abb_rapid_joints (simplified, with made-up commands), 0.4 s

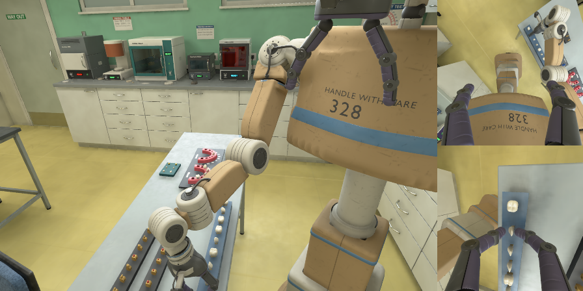R joints 35 -7 11 49 7 -92 48, 444 -217 61, -14 22 -97, 50 -83 -26, 15, tips 0 -16 146, 0 16 147. L joints 164 -18 -125 75 -21 81 -54, 281 -43 575, 0 0 -100, 0 -100 0, 126, tips 0 75 146, 0 -74 147. Torso joints 697. Base. Camera 684 73 679, -66 -59 -46, -66 75 -3
T_ROB_R: MoveAbsJ [35.1,-7.1,10.5,49.4,6.8,-92.1,48.0], v10, fine, tool0;
T_ROB_R: g_MoveTo 15.2;
T_ROB_R: Set_thumb [0.0,-16.0,146.3];
T_ROB_R: Set_index [0.0,15.8,146.6];
T_ROB_L: MoveAbsJ [163.9,-18.2,-125.0,74.7,-20.9,80.8,-53.7], v10, fine, tool0;
T_ROB_L: g_MoveTo 126.1;
T_ROB_L: Set_thumb [0.0,74.6,146.0];
T_ROB_L: Set_index [0.0,-74.0,146.6];
Set_torso [697.3];
Set_base [0.0,0.0,0.0];

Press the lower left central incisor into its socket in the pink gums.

T_ROB_R: MoveAbsJ [35.2,-7.0,10.6,48.8,6.7,-91.3,48.0], v10, fine, tool0;
T_ROB_R: g_MoveTo 0.0;
T_ROB_R: Set_thumb [0.0,-7.4,146.3];
T_ROB_R: Set_index [0.0,9.1,146.7];
Set_base [0.1,0.0,0.0];
